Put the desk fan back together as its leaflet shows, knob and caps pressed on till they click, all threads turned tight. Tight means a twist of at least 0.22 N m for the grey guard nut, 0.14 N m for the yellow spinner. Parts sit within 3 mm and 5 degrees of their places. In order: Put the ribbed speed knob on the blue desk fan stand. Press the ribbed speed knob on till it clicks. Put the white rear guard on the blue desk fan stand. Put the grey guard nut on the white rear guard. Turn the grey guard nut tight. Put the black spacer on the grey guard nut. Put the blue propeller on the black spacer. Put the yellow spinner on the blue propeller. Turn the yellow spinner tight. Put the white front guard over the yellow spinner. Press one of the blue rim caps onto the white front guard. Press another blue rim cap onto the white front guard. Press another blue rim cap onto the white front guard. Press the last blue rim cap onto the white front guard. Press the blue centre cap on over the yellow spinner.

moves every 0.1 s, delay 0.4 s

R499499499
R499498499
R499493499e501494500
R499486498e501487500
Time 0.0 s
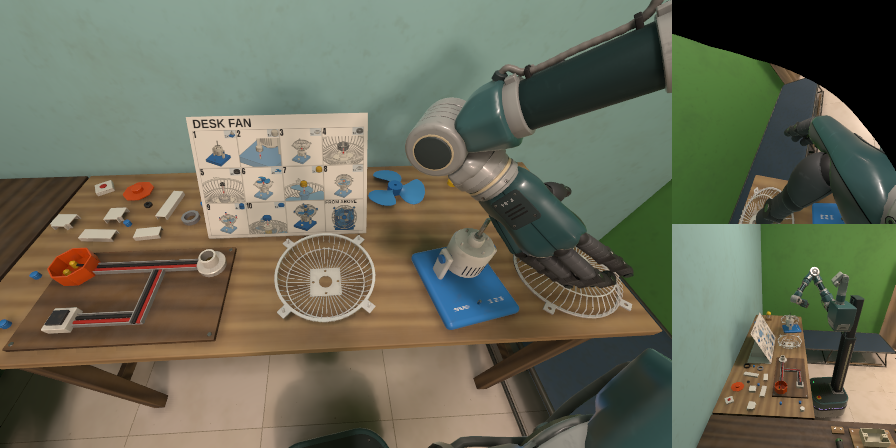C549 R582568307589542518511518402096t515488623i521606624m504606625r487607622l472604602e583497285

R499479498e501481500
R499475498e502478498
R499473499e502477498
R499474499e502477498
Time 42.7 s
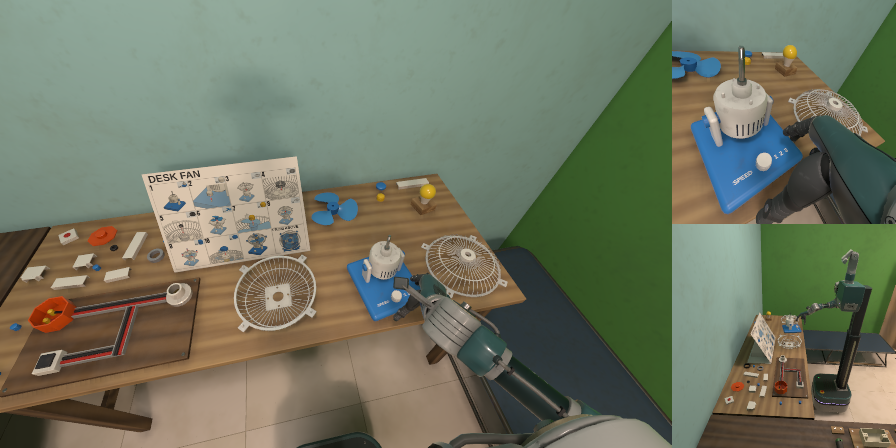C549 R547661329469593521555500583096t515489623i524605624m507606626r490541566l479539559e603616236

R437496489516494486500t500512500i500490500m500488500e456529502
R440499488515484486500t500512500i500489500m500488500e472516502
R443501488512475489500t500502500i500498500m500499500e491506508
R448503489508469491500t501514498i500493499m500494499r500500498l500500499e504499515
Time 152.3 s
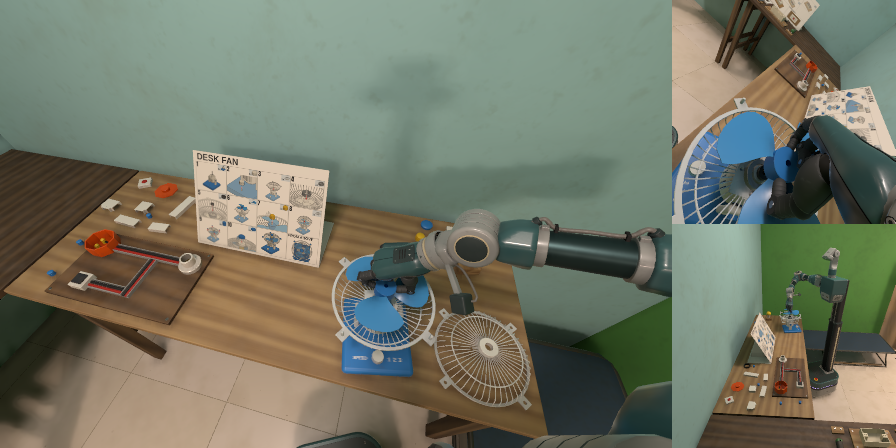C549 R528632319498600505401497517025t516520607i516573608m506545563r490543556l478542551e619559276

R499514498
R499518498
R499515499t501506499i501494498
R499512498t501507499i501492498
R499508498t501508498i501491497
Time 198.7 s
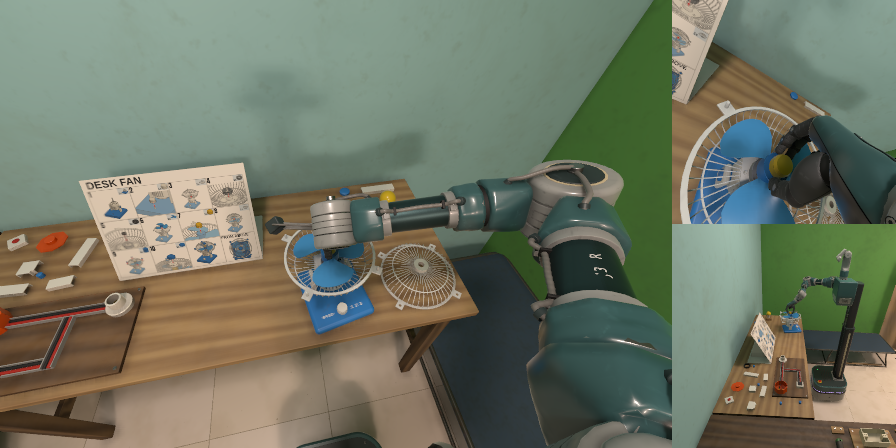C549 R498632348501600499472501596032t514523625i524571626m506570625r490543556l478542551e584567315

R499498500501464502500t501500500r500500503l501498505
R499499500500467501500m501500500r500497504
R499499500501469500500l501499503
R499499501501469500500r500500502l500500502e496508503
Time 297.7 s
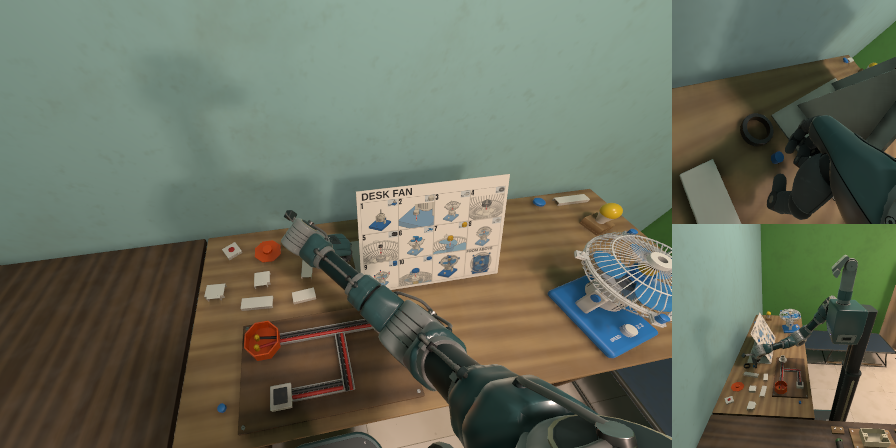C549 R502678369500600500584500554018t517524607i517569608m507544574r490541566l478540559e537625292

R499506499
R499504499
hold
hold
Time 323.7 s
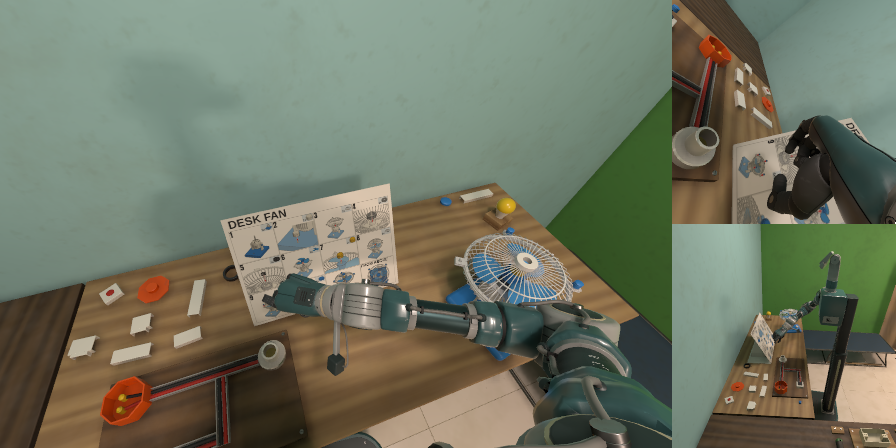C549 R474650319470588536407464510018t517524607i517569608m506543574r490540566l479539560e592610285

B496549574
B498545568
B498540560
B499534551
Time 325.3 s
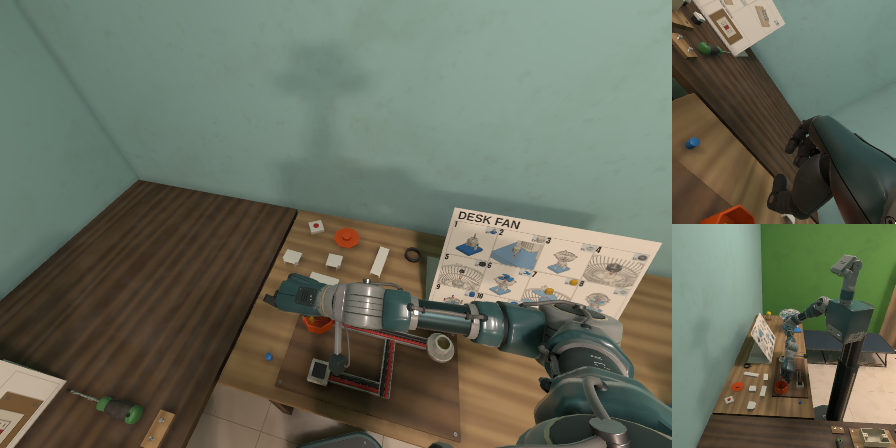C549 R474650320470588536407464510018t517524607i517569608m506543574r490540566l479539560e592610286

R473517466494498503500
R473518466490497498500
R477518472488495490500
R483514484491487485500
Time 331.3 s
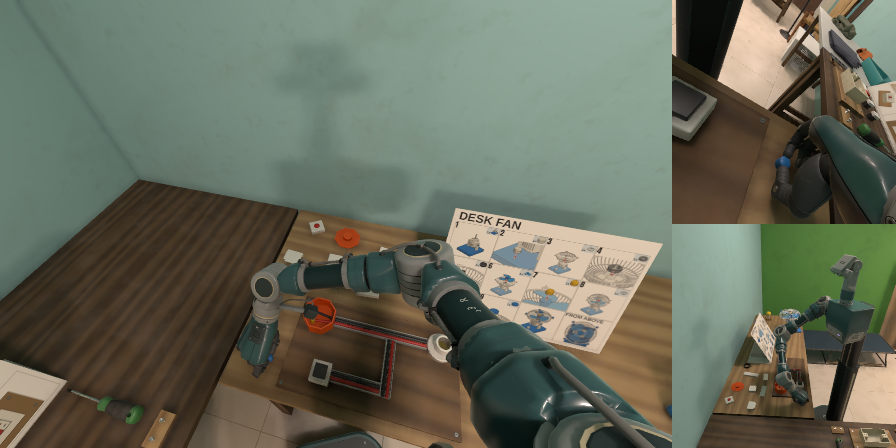C549 R461682299500600500463500407003t517534606i518560607m507543567r490540559l479540554e541605312

R499481501500501500500t500505498m500501498r500501499l500501499
R500471503501504501500m500501499
R502459506505510507500e530480511
R504451507508516513500t501506498r499501499
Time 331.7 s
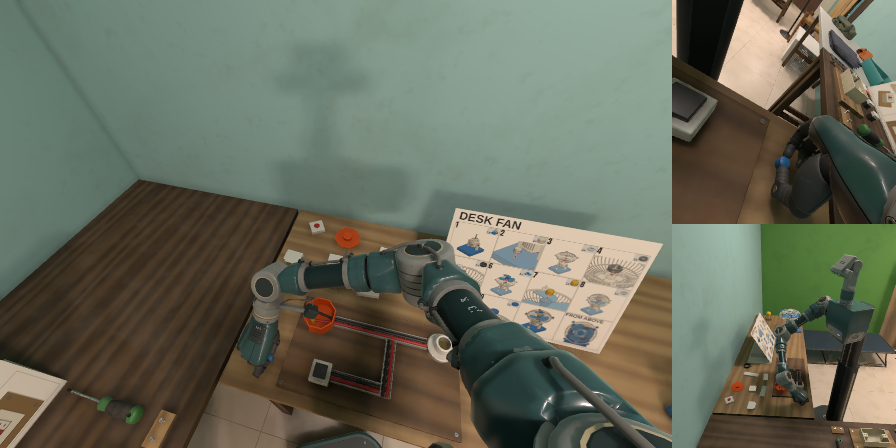C549 R461680299500600500463500407004t518534606i518560607m507544564r490541557l478541552e542604313

R506448509511520518500i501494498
R506451509511522520500t501507497i501493497
R506453511510524521500t500508496i501492496
R505453513507525521500
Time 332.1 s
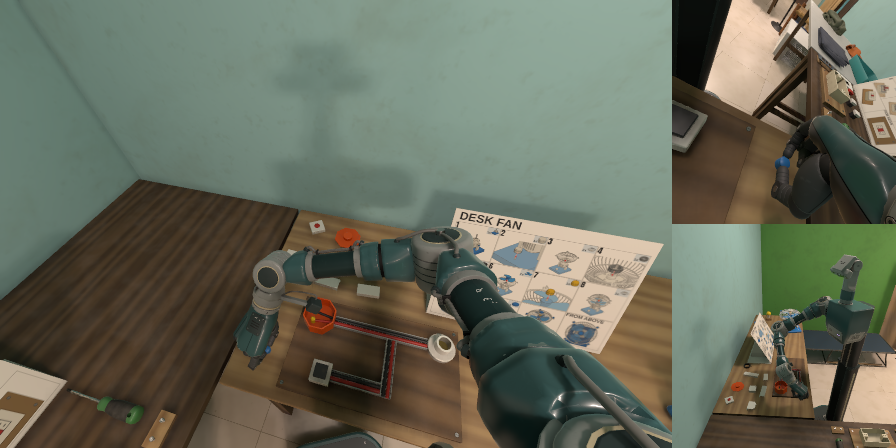C549 R462663303489599509448502415004t518534606i518560607m507545563r490542556l478542551e553596316

R505451517502527518500
R506450521498529514500t501508496
R506450526495531511500
R507451529495531509500
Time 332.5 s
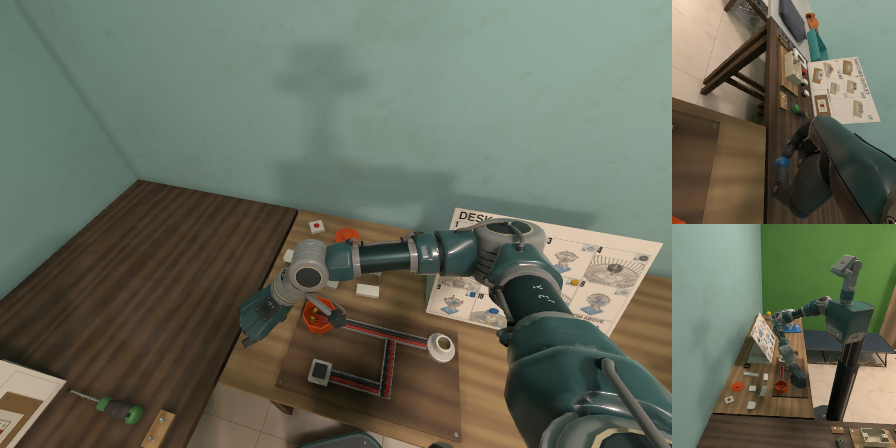C549 R463646308470591527426495433004t517534606i518560607m507545563r490543556l478542551e575592312

R508454533496529508500
R509457536496526508500
R509463536496521507500
R508470533497517506500
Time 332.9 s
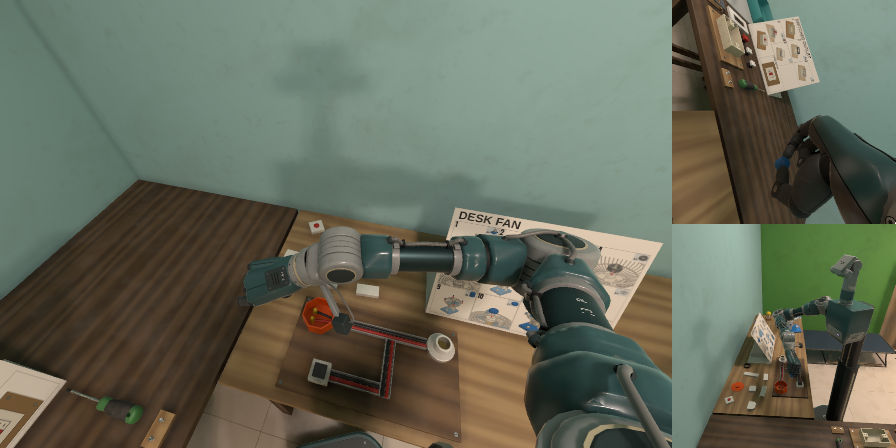C549 R466625319468587536407478470004t517534606i518560607m507545563r490543556l478542551e585592306

R506479526498512504500
R504486519498507503500
R502492510499503502500
hold
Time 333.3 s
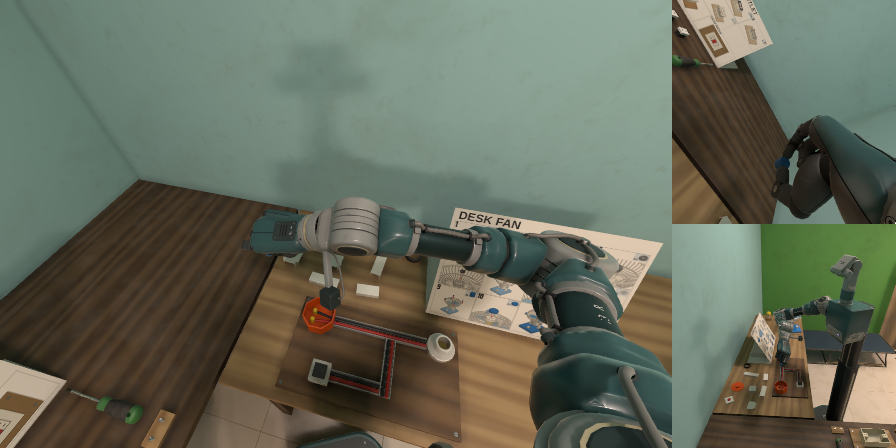C549 R470609335471586541406467504004t517534606i518560607m507545563r490543556l478542551e587591305

R499500498501500500500
hold
hold
B499499500
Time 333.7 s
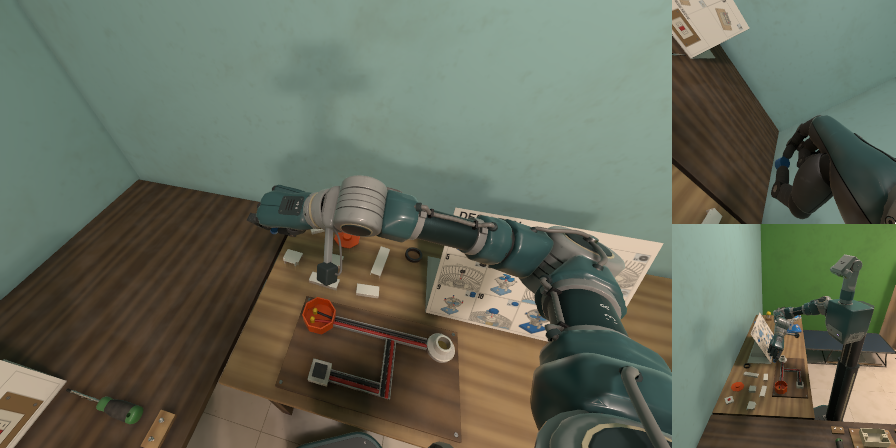C549 R472606339471586541407465508004t517534606i518560607m507545563r490543556l478542551e588589306

B498496500
B497492500
B495488500
B492484500
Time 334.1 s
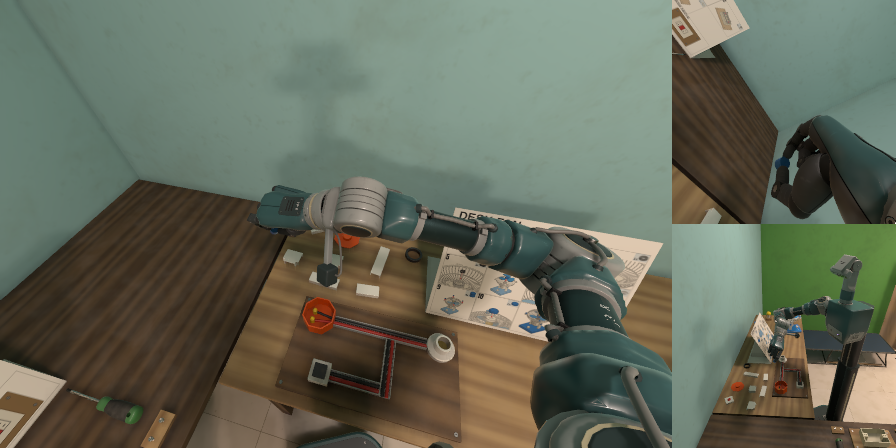C549 R472606339471586542407465508004t517534606i518560607m507545563r490543556l478542551e588590305

B490479500
B489475500
B487472500
B485469500
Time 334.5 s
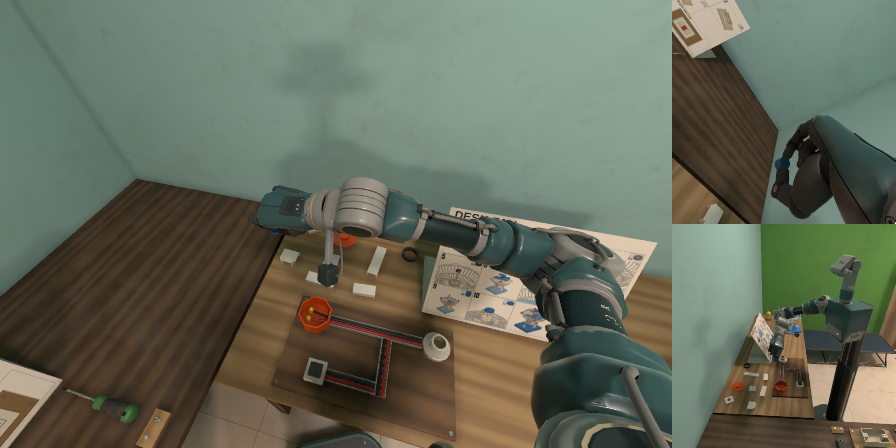C549 R472606339471586542407465508004t517534606i518560607m507545563r490543556l478542551e588590305

B483465500
R499499498 B482461500
B481458500
B480455500
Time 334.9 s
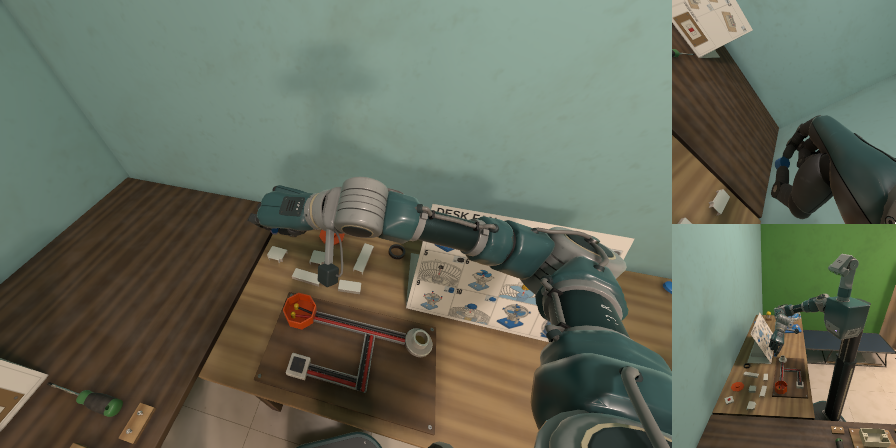C549 R472606339471586542407465508004t517534606i518560607m507545563r490543556l478542551e588590305

B478452500
B477450500
B475448500
B475445500
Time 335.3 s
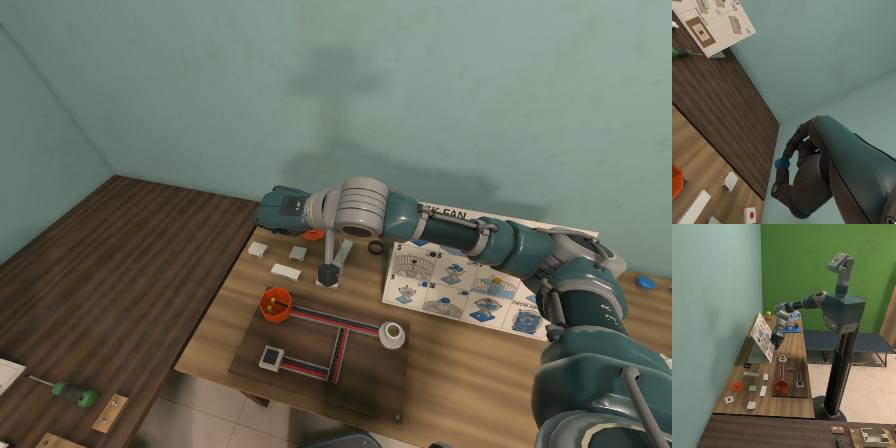C549 R472606339471586542407465508004t517534606i518560607m507545563r490543556l478542551e588590305

B474443500
B473442500
B472441500
B472440500
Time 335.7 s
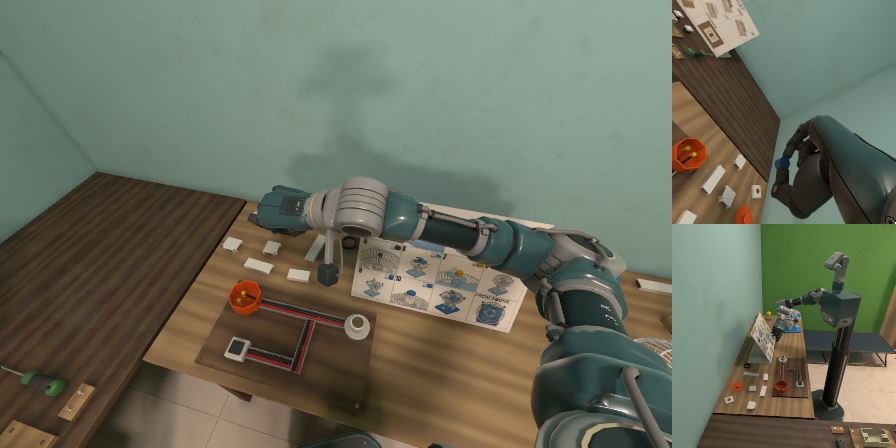C549 R472606339471586542407465508004t517534606i518560607m507545563r490543556l478542551e588590305

B472439500
B472439500
B472439500
B472440500
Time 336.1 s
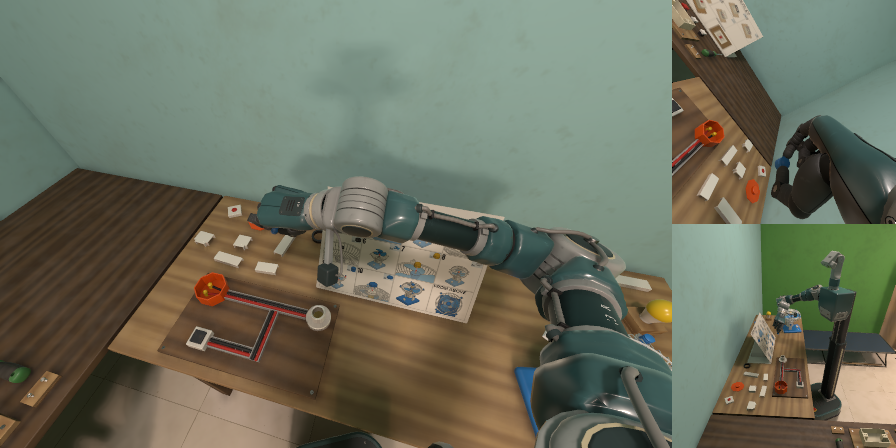C549 R472606339471586542407465508004t517534606i518560607m507545563r490543556l478542551e588590306

B472440500
B472441500
B473441500
B474443500
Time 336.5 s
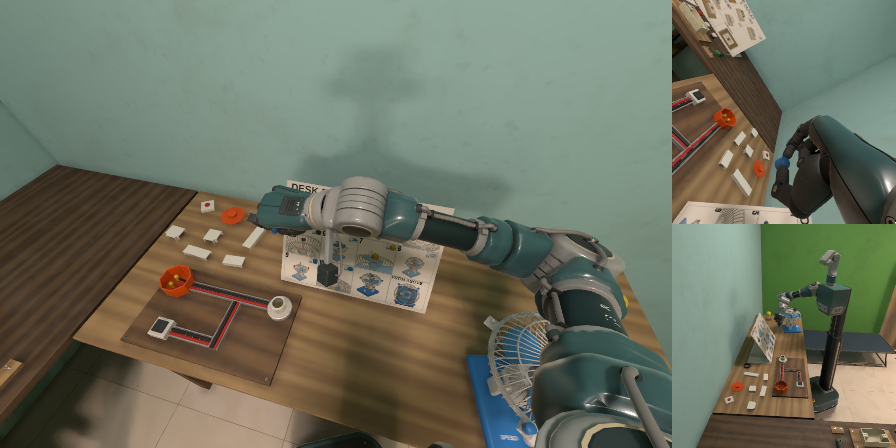C549 R472606339471586542407465508004t517534606i518560607m507545563r490543556l478542551e587590305

B475445500
B475447500
B476449500
B478451500
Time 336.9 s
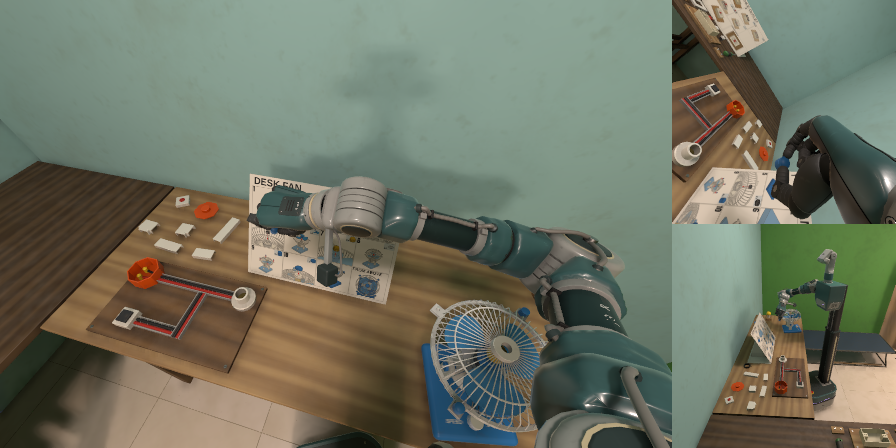C549 R471606339471586542407465508004t517534606i518560607m507545563r490543556l478542551e587590306

B479454500
B480457500
B481460500
B483464500
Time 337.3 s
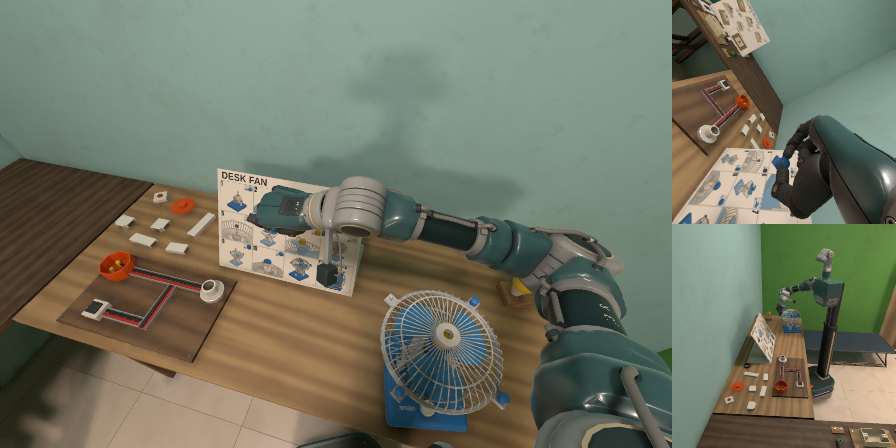C549 R471606339471586542407465508004t517534606i518560607m507545563r490543556l478542551e587590306

B485467500
B487471500
B488474500
B490479500
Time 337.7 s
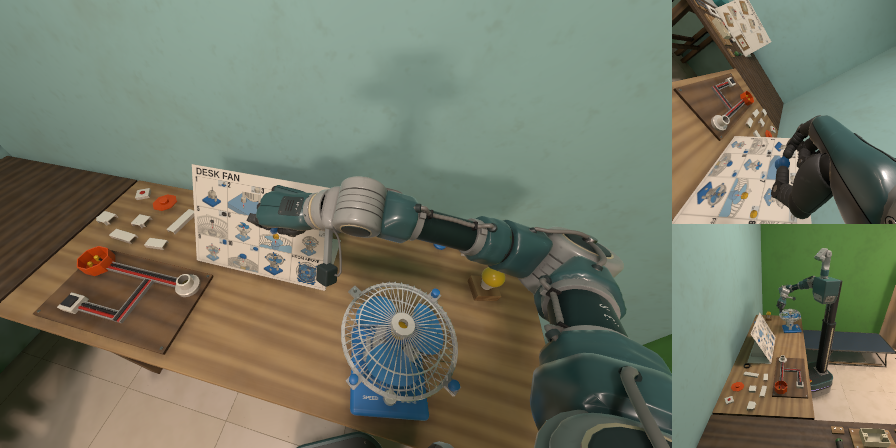C549 R471606339471586542407465508004t517534606i518560607m507545563r490543556l478542551e587590306

B492482500
B494487500
B496491501
B497495501
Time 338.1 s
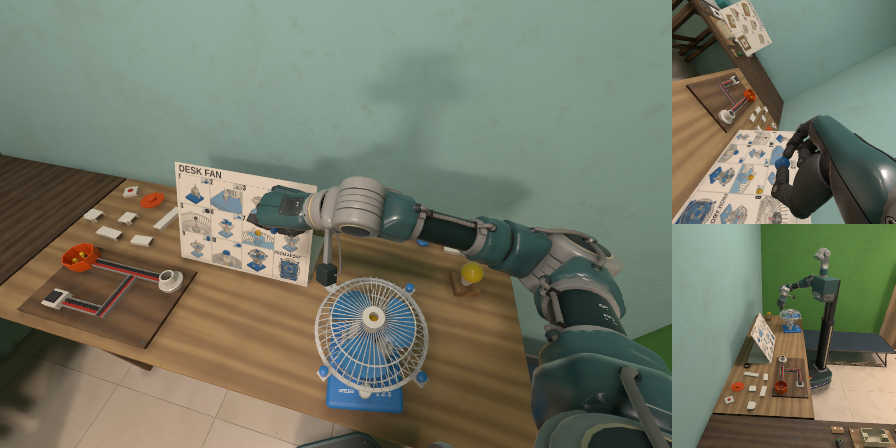C549 R471606339471586542407465508004t517534606i518560607m507545563r490543556l478542551e587590306

hold
hold
hold
hold
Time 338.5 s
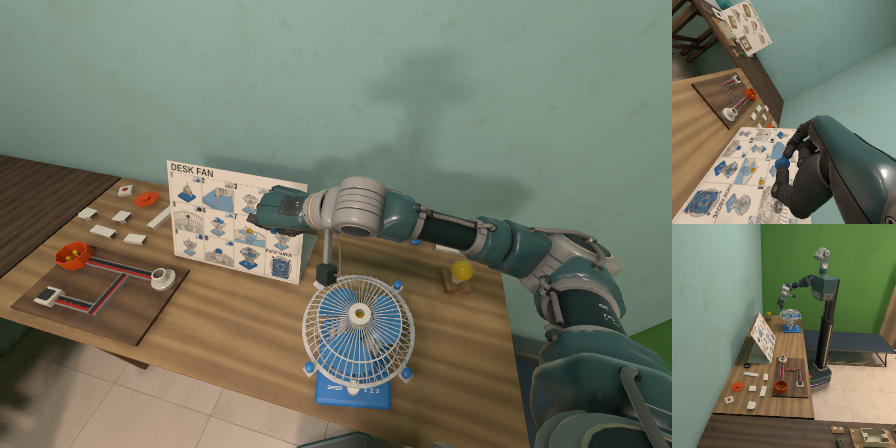C549 R471606339471586542407465508004t517534606i518560607m507545563r490543556l478542551e587590306

R510501492
R521502486500499499500
R530508480502492495500
R531515479504485490500
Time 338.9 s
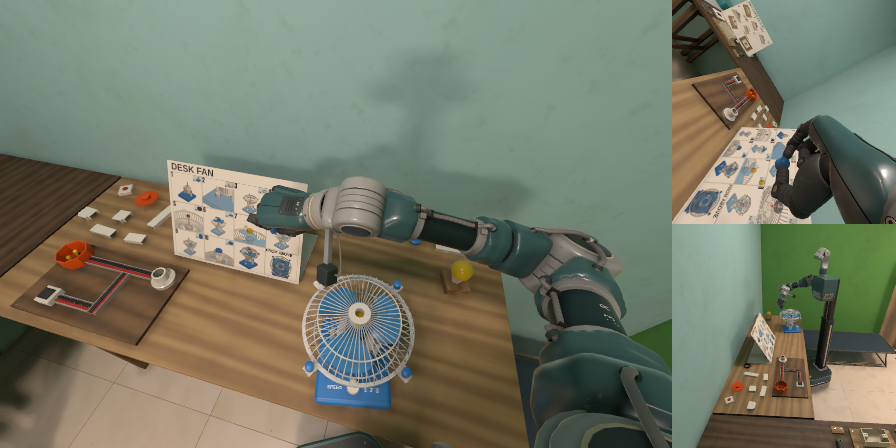C549 R472606339471586542407465508004t517534606i518560607m507545563r490543556l478542551e588590306

R526521483505478486500
R519524488505475484500
R512524494499474483500
R507522497491476481500t501508497i502491495
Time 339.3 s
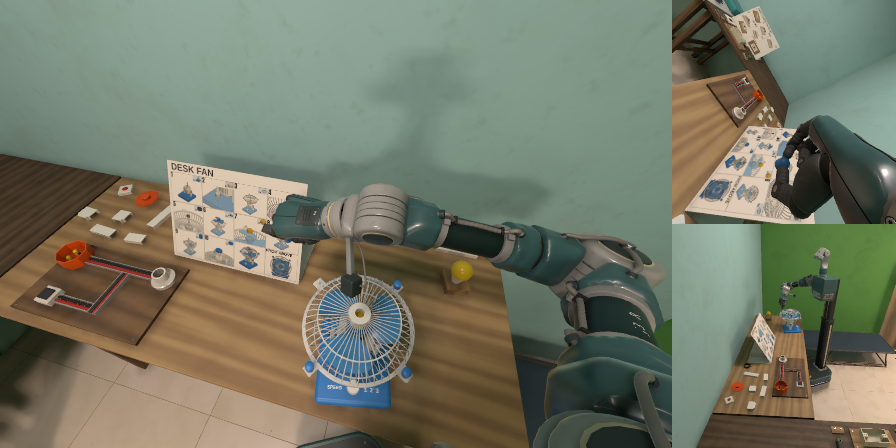C549 R484610332473587541404474494004t517534606i518560607m507545563r490543556l478542551e598584299

R504519499485478481500
R503518499482480482500
R503518498482482485500
R502517498484484488500
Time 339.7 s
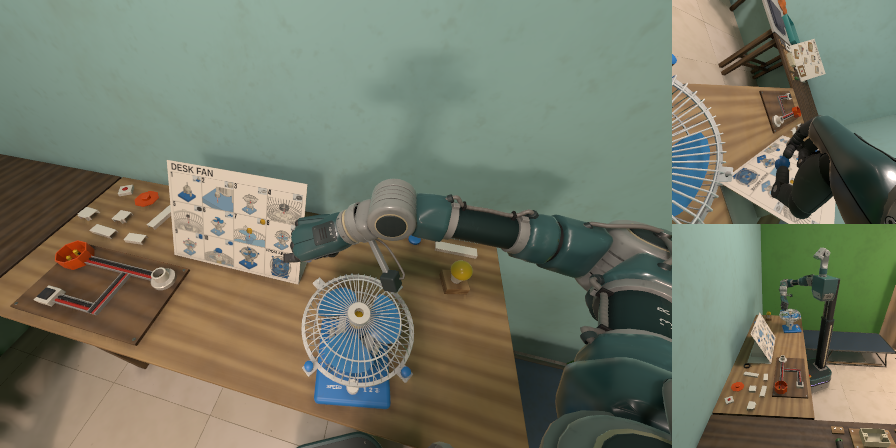C549 R489619329481593532407493464004t517534606i518560607m507545563r490543556l478542551e597579302

R502518498490487493500
R502516498495490496500
R502511497499494498500
hold
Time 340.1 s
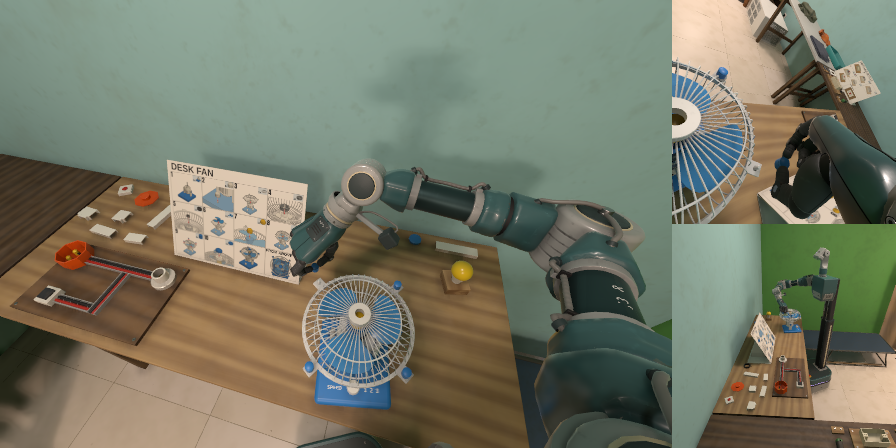C549 R491628328498600503421500439004t517534606i519560607m507545563r490543556l478542551e586580311

hold
hold
hold
hold
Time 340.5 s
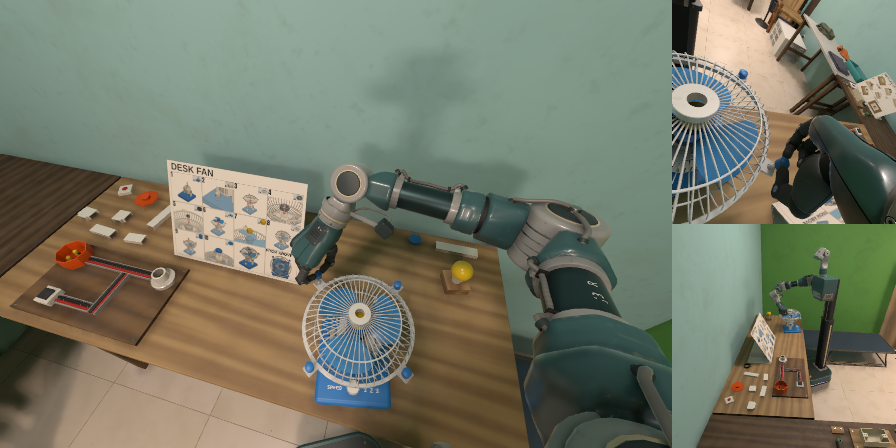C549 R492631327499600501425500434004t517534606i519560607m507545563r490543556l478542551e582582312

hold
R498499499
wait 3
R502504498500500501500t501510496i501490495
R504507497501500501500t502512494i502489493
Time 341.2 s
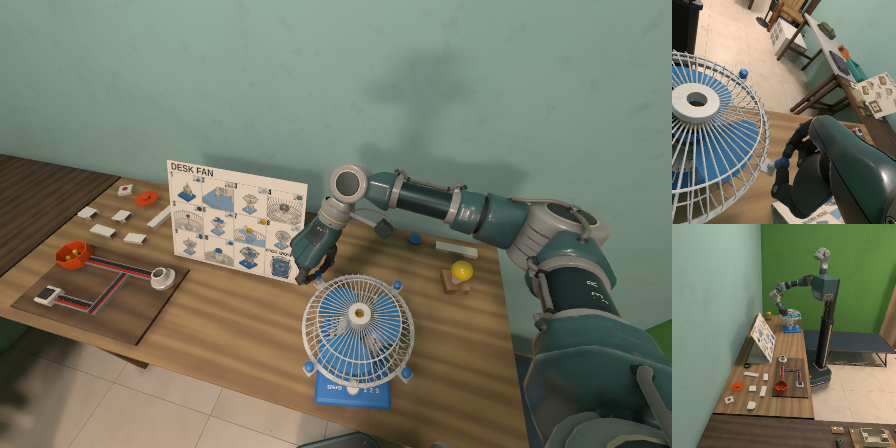C549 R492631327500600501425500434004t517534606i519560607m507545563r490543556l478542551e582582312

R503506496501500501500
Ri503488493
hold
hold
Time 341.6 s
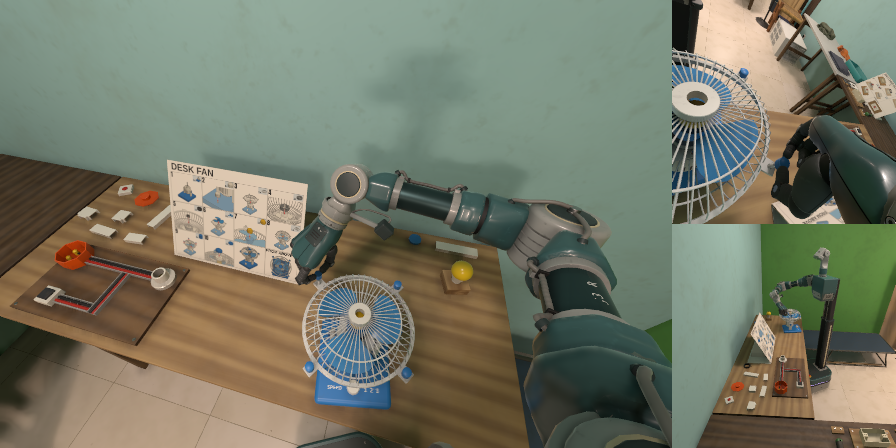C549 R493633327499600501425500434004t517534606i518560607m507545563r490543556l478542551e583582312

R498501500499500499500
R497502500
R496504500499500499500
R497505499
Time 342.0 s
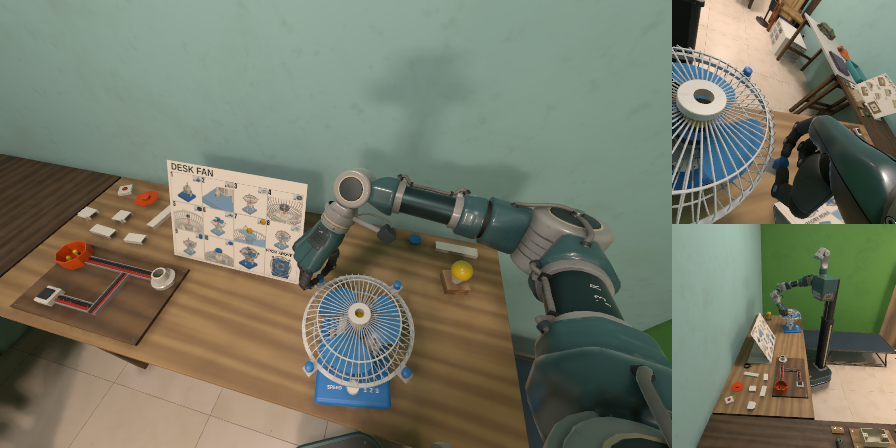C549 R493633327498600502425500434003t518534606i522560607m507545563r490543556l478542551e583583311

R498505498
R499504498
hold
R500501499
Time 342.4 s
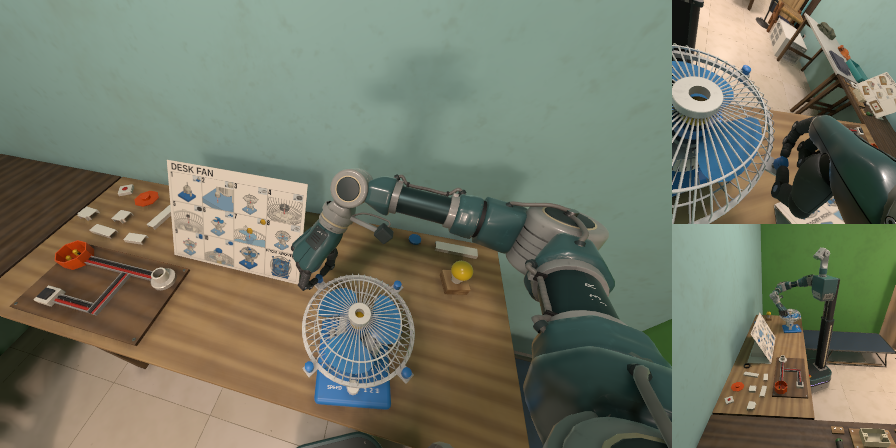C549 R492635327499600500425500434003t517534606i522560607m507545563r490543556l478542551e582583312

hold
hold
hold
hold
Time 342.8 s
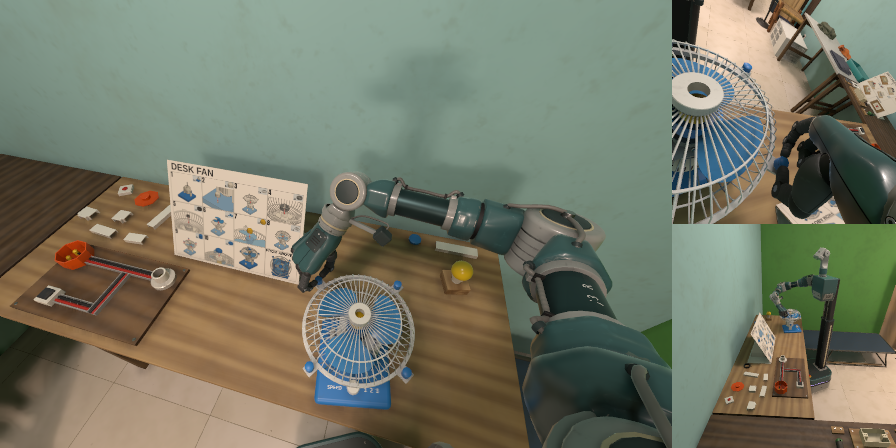C549 R492636327499600500425500434003t517534606i522560607m507545563r490543556l478542551e582584312

R499501499t503514493i499486491
R499503499t504516492i500484490
R499505499i499484489
R499506499t504516491
R499508499i503484490
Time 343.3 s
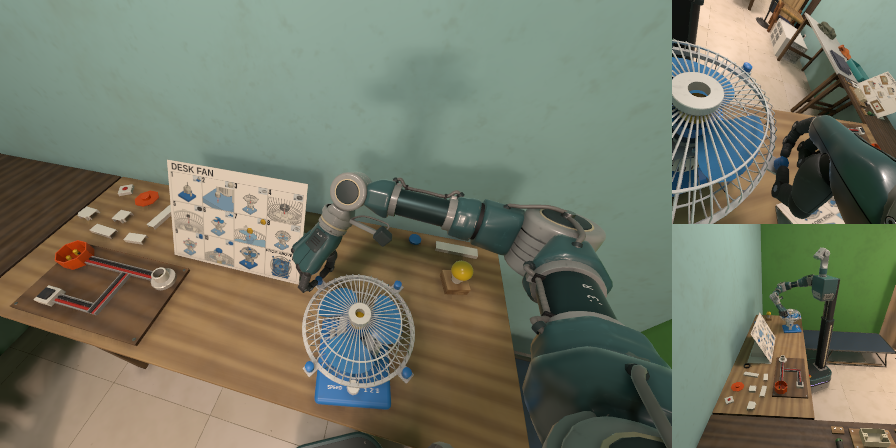C549 R492636327499600500425500434003t517535606i524559607m507545563r490543556l478542551e582584312

R499510499
hold
Rt501518491i503485493
hold
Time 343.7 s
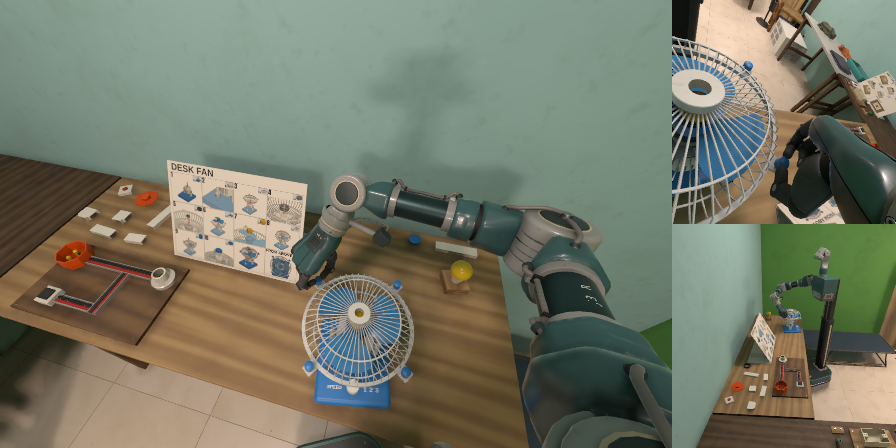C549 R492637327499600500425500434004t519534606i518560607m507545563r490543556l478542551e581585312

hold
R500505499
R500501499
R499498500
R499496499
R499496499
hold
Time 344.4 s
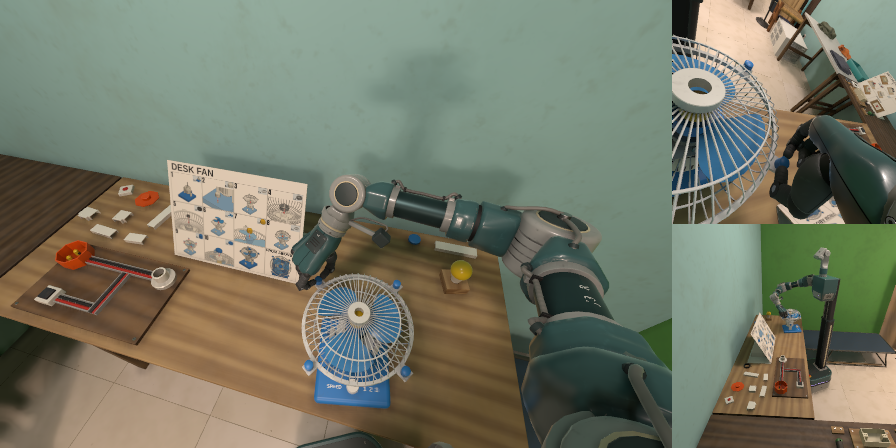C549 R492637328499600500425500434004t519534606i518560606m507545563r490543556l478542551e581585312

Rt501517489i503484490
hold
hold
R499499498t500509495i500491495
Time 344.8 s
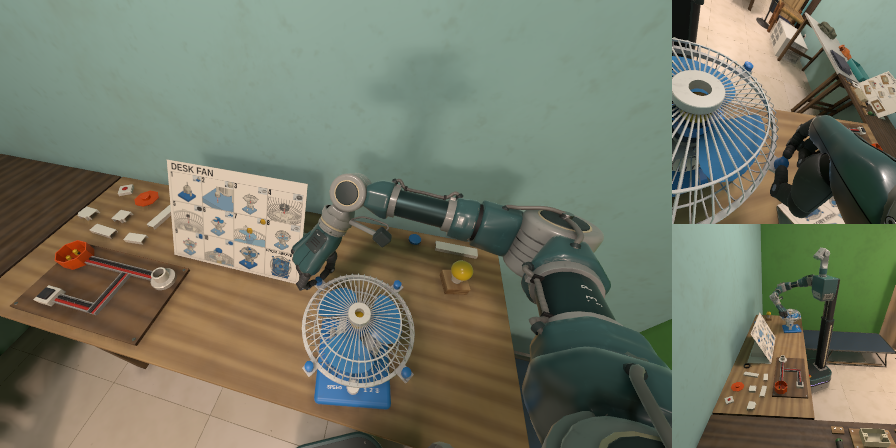C549 R492637327499600500425500434003t519535607i518560608m507545563r490543556l478542551e582585311

Rt499500500i499499500
R499500499t500499500i499501500
Rt500498500i499502500
Rt500498500i499503500
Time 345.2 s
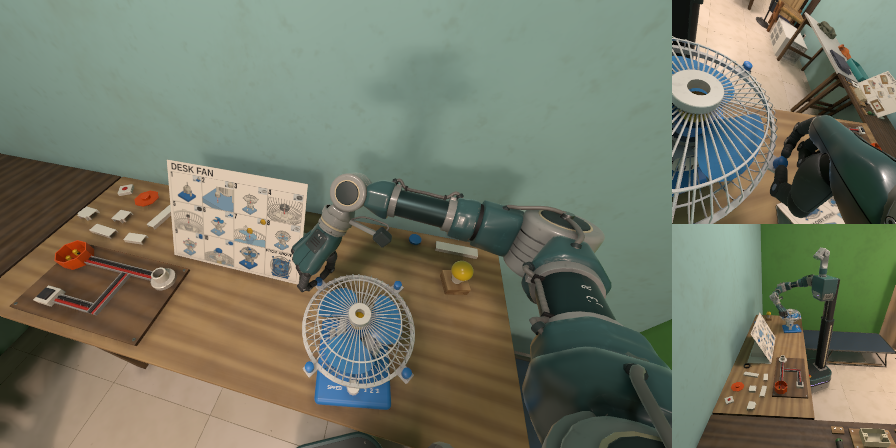C549 R492637327499600500425500434003t519534607i520560608m507545563r490543556l478542551e582585311

Rt500497500i499503500
Rt500495500i500505499m500499504r500500503l501498502
Rt499496499i499504499m500499506r500499504l500499503
Rm500500506r500498507l501498505
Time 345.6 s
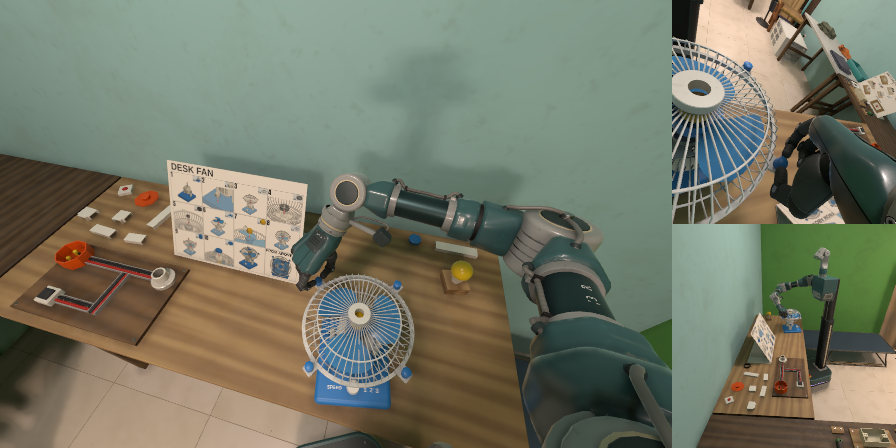C549 R492637327499600500425500434006t519532607i519562609m507545563r490543556l478542551e581585312

R500499498t499498499m500500506l500499504
R499494499t499497500i499503500m500499505r500501503
R499488499r500500502l500500502
R499482499m500500502r500500502
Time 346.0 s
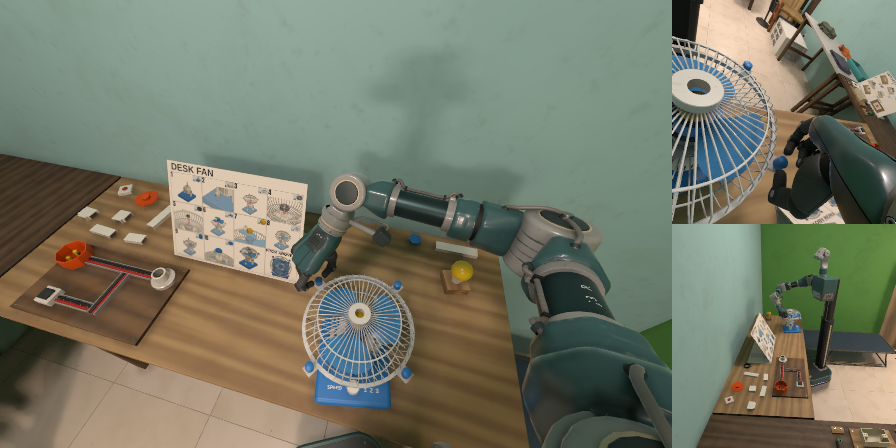C549 R492637327499600500425500434013t518528607i518567608m507544568r490542559l478541554e581585312

R499478499t500499500r500499502l501500502e502488503
R499474499
R499474498
R499482498
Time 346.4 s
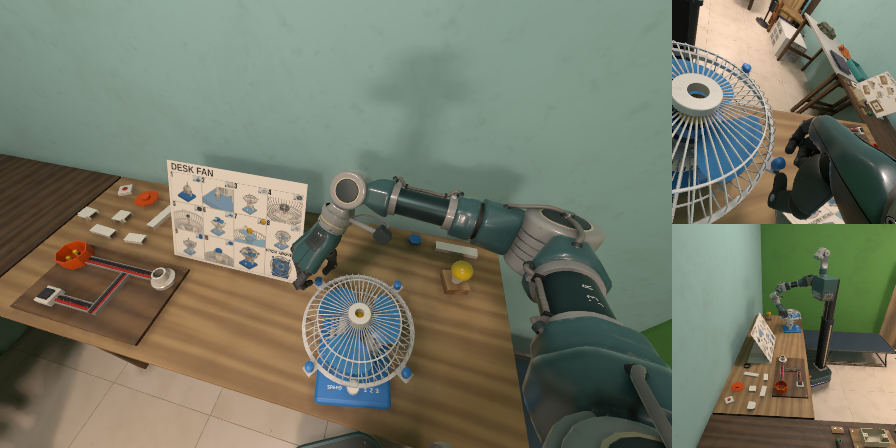C549 R492634327499600500425500434017t517525606i517570608m507543573r490541564l478540558e582583312

hold
hold
hold
hold
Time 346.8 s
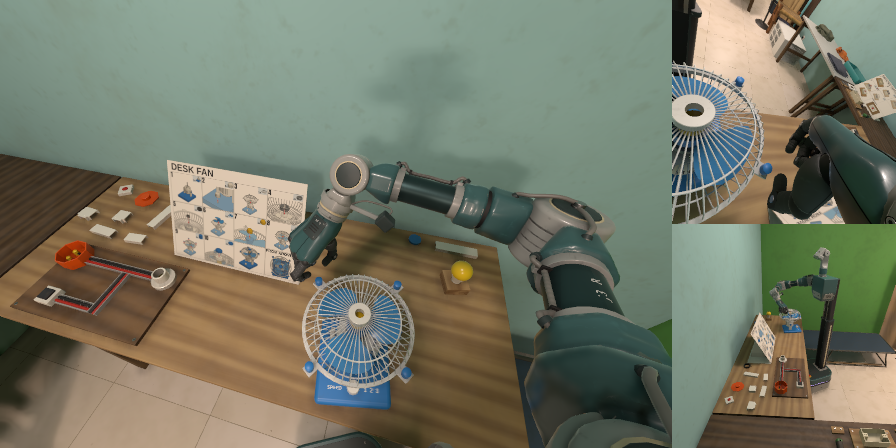C549 R492624327499600501425500434018t517524606i517570608m507544574r490540566l479539559e582579313

R512496501500503500500t500497500i500502500
R525492504501507501500t498491501i499508500
R538491509505516503500t499491502i499509501
R542493512509524504500
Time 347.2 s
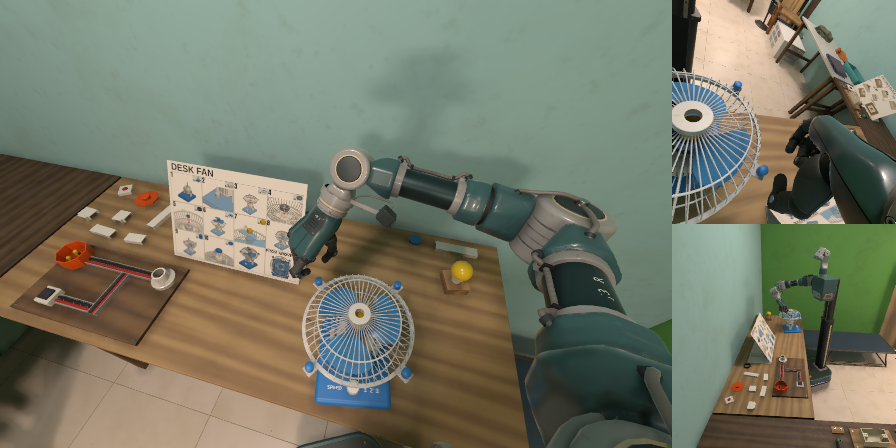C549 R492623327499600500425500434018t517524606i517570608m507544574r490540566l479539559e582579313

R542497513511529506500t500497501
R537499513513530507500
R533502514513531507500
R530503514512531508500
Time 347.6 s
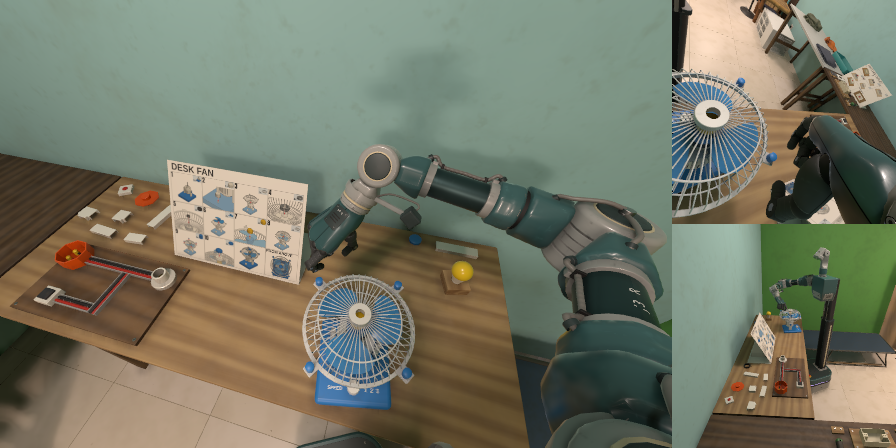C549 R507620332496599509411501455031t516515608i516579609m507544574r490540566l479539559e597576303

R529505515510531508500
R528506515509531509500
R526507515506532509500
R525508514504532510500
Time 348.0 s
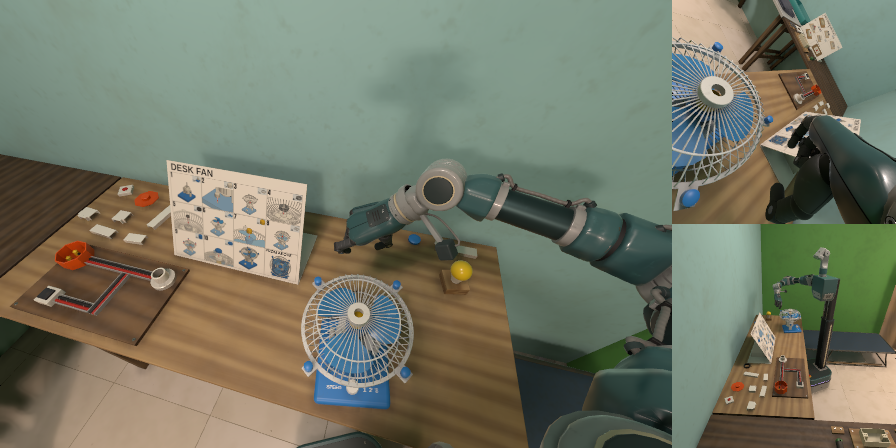C549 R520621339494596528400494497032t516514608i516579609m507544574r490540566l479539559e613571285

R523509515502532510500
R523510515501532510500
R522511516500532511500
R522512517500532511500
